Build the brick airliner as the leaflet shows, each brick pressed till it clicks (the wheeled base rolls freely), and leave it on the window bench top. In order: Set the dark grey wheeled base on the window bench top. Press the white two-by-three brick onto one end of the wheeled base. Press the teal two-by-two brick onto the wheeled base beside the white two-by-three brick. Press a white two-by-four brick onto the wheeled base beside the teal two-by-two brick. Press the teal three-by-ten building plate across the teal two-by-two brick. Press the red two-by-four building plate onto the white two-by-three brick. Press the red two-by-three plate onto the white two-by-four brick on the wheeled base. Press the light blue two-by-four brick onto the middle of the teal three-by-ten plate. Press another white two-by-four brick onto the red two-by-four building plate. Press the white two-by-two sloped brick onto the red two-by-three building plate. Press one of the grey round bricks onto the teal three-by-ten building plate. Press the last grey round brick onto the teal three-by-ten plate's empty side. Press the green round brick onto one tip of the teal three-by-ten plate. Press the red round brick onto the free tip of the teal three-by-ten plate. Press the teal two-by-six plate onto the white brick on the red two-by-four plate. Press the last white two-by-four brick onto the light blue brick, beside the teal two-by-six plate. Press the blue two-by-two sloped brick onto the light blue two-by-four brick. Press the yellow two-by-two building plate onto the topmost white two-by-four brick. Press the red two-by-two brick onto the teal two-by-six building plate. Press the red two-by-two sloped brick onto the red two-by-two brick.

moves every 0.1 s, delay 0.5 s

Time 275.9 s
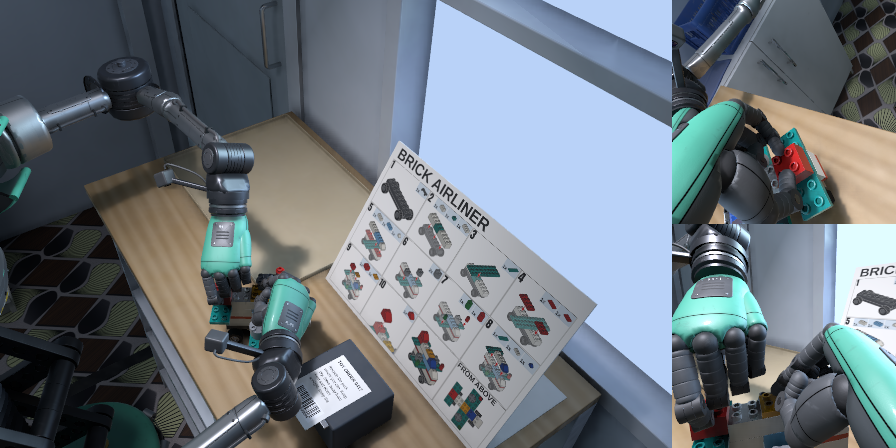C544 R471691415459553574550446567000t521544580i517548624m506544575r490540566l478539560e412692316 L454696416503600499505501600008t518469607i518438608m507455563r489457556l478458551e403654503

R501508501i500499500 L501513500
hold
Ri500498499
R502505502 L500506500
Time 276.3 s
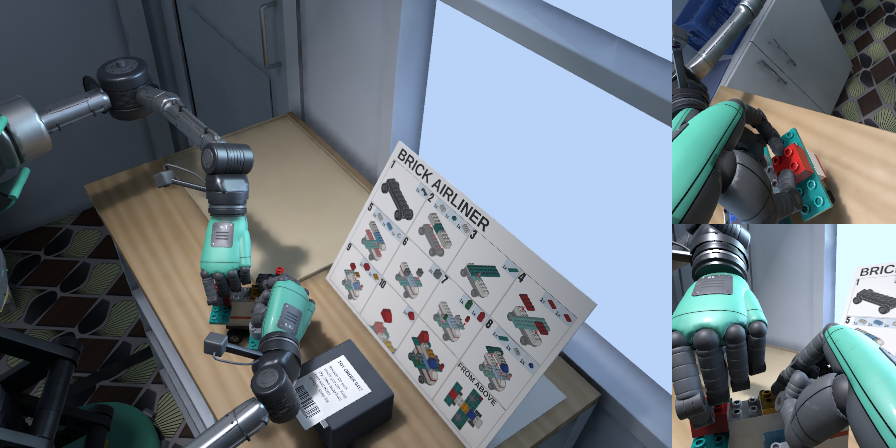C544 R470692415459553574550445567000t521544580i517549625m506544575r490540566l478539560e411693316 L454696416503600499505501600008t518469606i518438608m507455563r490457556l478458551e403654503

R502503502 L500501500
R502499501 L501500500
R501495500i500499500e501494497
hold
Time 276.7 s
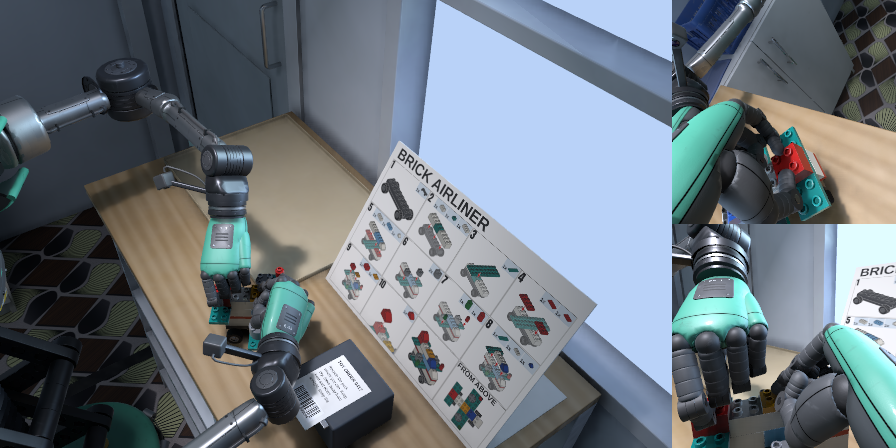C544 R470692415459553575550445567000t521544580i517549625m506544575r490540566l478539560e411693316 L454697416504600498505501600008t518469606i518437607m507455563r490457556l478458551e403655503

L499501500
Ri500502501 Lt501491496i502508496
R500499500 Li502509496
Lt501490495
